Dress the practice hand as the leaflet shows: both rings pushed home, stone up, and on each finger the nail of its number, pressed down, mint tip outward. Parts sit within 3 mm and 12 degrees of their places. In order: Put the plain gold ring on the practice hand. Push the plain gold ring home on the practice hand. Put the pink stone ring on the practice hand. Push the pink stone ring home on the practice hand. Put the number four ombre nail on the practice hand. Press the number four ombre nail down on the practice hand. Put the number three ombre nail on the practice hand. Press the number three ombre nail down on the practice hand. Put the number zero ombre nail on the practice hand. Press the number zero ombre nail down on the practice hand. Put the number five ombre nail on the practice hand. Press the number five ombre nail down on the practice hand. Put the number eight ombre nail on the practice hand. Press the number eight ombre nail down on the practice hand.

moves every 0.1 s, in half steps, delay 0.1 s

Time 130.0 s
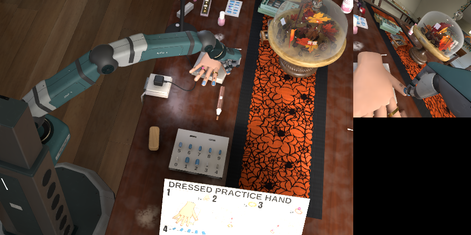C554 R557882584500600504596499529000t515543624i517553626m507544567e448823541

Rt501507498i501493498
hold
Rm500500501
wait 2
R500502500
R500494500
R502482500
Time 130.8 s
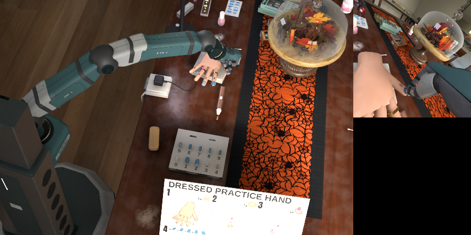C554 R557881584500600504596499529000t515543625i516554626m507544567e448823541

R502470500
R503468494504506499500t501503498i501497498m500500502
R508472489510512497500t500494500i499505500m500500505
R513482482515520496500t500488500i498512501m500500506
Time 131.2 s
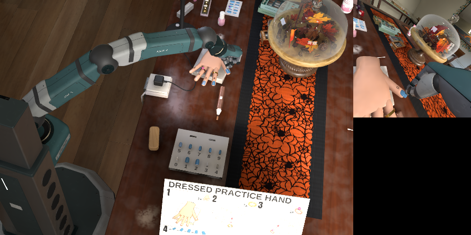C554 R558876584501600506596498526000t515542624i516554626m507544568e447822540

R517490478519524497500i499509500m500500506
R520494474521526495500m500500502
R520496473523528493500m500500501
R518498472525528493500
